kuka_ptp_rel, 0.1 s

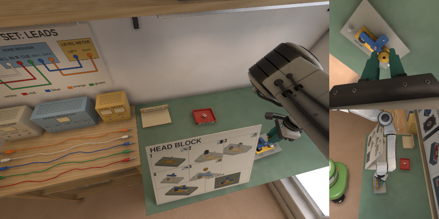R joints 14 83 125 74 -92 -55 30, 655 -386 88, 0 0 -100, 87 -49 0, 24. Torso joints 586. Base. Camera 514 177 679, 58 -14 -80, -24 -97 0

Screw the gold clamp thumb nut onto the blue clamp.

PTP_REL {A1 -0.16, A2 0.30, A3 0.40, A4 0.99, A5 0.30, A6 0.13, A7 -6.16}
GRIP(14.6)
